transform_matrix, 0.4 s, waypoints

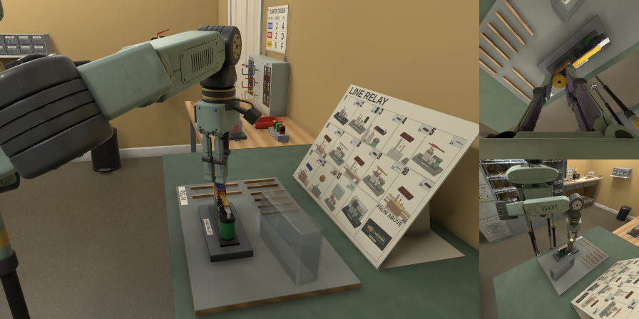R 622 143 982, 0 1 -100, -38 -93 -1, 23. Base. Camera 696 -510 1266, -5 93 -37, 100 5 1
matrix: 0.927 -0.375 -0.003 0.622 -0.375 -0.927 0.014 0.143 -0.008 -0.012 -1.000 0.982; gripper: 0.023
base: 0.000 0.000 0.000

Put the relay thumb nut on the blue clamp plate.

matrix: 0.219 -0.976 0.000 0.621 -0.976 -0.219 0.009 0.141 -0.008 -0.002 -1.000 0.981; gripper: 0.013
